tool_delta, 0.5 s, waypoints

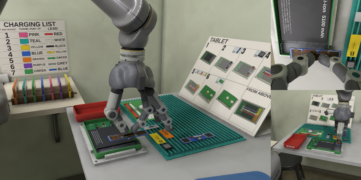R -17 278 545, -5 100 -2, 93 6 38, 5, tips 0 -14 176, 30 102 172, 0 15 178, -30 103 173. Camera 1152, 0 31 95, 100 0 0

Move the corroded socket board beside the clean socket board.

R512609494500500500495t500502499i500506497m500496499r500505497
